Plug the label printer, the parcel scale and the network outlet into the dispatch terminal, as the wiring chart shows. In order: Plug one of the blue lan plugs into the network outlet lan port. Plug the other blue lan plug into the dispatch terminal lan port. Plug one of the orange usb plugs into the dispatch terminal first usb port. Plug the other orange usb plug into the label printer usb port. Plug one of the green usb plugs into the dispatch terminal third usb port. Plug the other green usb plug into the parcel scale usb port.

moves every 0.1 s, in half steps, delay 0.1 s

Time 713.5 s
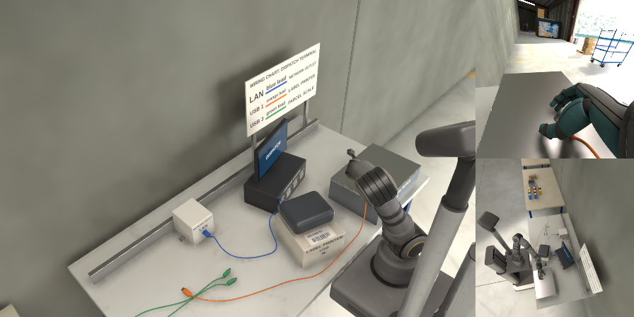C540 R613772547495580560600500508036t513515604i518564605m503564605e583694449

R499462501
R500452503
R500450503
R501456501
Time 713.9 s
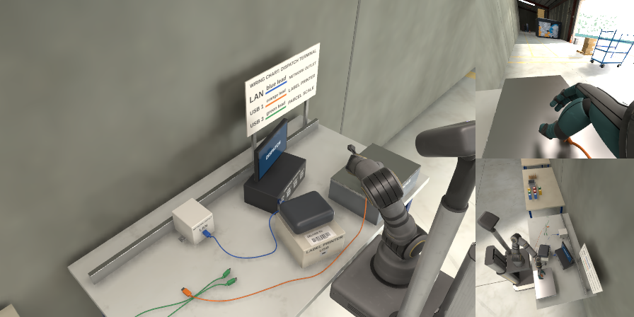C540 R613765547495580560600500508036t513515604i518564605m503564605e586692446

R501470501
R501482501
hold
hold
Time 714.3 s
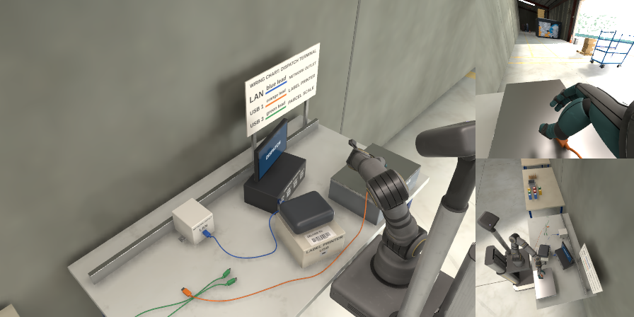C540 R613762547495580560600500508036t513515604i518564605m503564605e588692444

hold
R499500501
hold
R499492501496494496500t500505500i500494500m500495500
R496480501492484491500t500511500i500489500m500489500
R491472502484472485500t500511500i500488500m500488500
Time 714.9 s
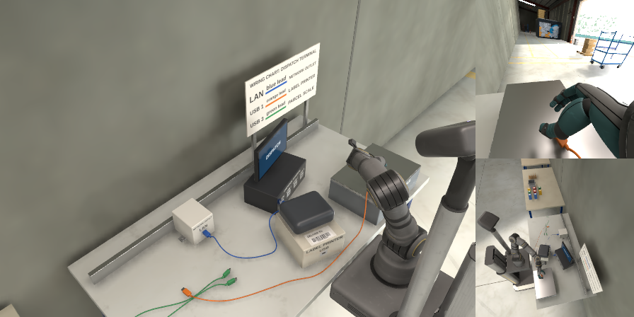C540 R613760547495581559599499510027t513519604i518559606m503559605e588692443

R486474502478460479500t500510500i500494500m500495500
R480482502473452476500t500503500i500495500m500495500
R476492503471446475500t500503500
R474496502470444473500t500501499i500497499m500498499
